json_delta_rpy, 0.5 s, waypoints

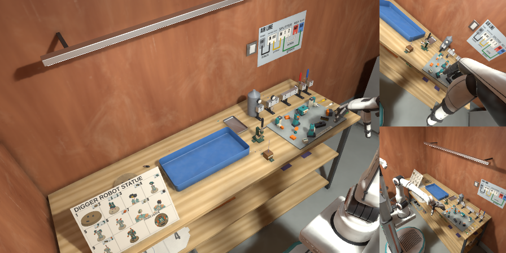R 336 -376 241, 0 0 -100, 100 0 0, 136, tips 21 -15 175, 30 148 177, 6 149 178, -18 150 173, -40 147 146. Base. Camera -112 806 1251, 66 -37 -65, -58 -81 -12

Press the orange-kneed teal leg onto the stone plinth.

{"arm": {"grip": 0.79, "index": {"index_x": -7.3, "index_y": 0.0, "index_z": -0.5}, "middle": {"middle_x": 1.5, "middle_y": -73.9, "middle_z": -37.6}, "ring": {"ring_x": 1.5, "ring_y": -73.2, "ring_z": -25.1}, "little": {"little_x": 5.5, "little_y": -53.9, "little_z": 1.7}}}
